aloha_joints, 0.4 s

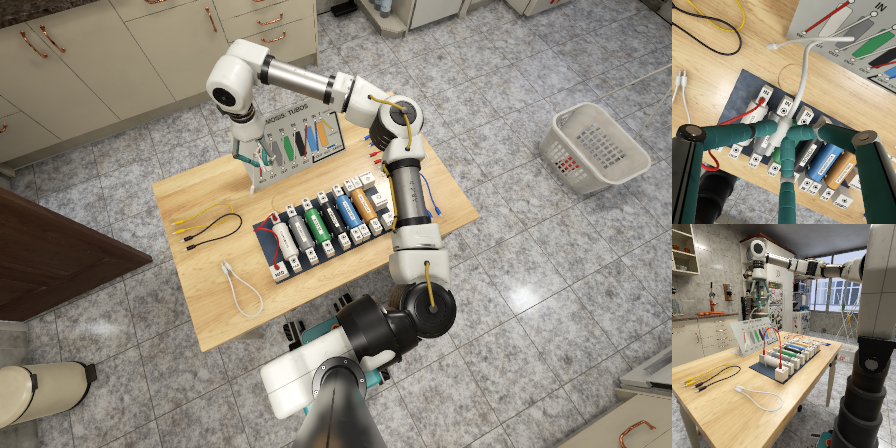R joints 102 25 -87 75 -83 100 -38, 583 -50 351, -1 0 -100, -3 -100 0, 8, tips 0 -14 199, 4 7 197, -4 7 196. Torso joints 383. Base. Camera 47 -30 1122, 32 -16 -93, -44 -90 0
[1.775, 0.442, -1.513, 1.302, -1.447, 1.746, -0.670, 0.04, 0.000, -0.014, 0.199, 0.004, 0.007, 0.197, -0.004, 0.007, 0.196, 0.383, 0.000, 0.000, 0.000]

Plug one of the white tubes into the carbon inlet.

[1.640, 0.525, -1.558, 1.424, -1.536, 1.609, -0.662, 0.00, 0.000, 0.001, 0.193, -0.006, -0.004, 0.191, 0.006, -0.003, 0.190, 0.383, 0.000, 0.000, 0.000]
